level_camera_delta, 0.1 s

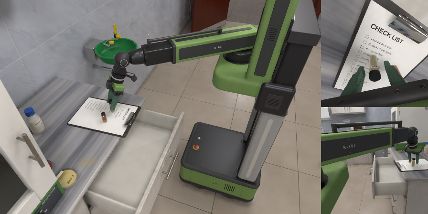R -267 808 917, -32 93 -15, 41 0 -91, 50. Camera 1032, -1 67 74, 100 2 0

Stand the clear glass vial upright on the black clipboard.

R508498504500500502500
